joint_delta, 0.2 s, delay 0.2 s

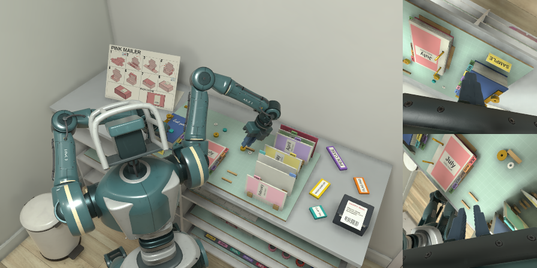R joints 144 19 78 114 -137 -87 57, 101 -506 186, 21 33 -92, -5 -94 -35, 16. L joints 118 -10 -100 91 -71 52 -130, 332 -222 147, 9 -41 -91, 76 62 -20, 0. Torso joints 267. Base. Camera -722 157 1233, 64 -34 -69, -47 -88 1

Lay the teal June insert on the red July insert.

R514513455463470565345500 B500500500
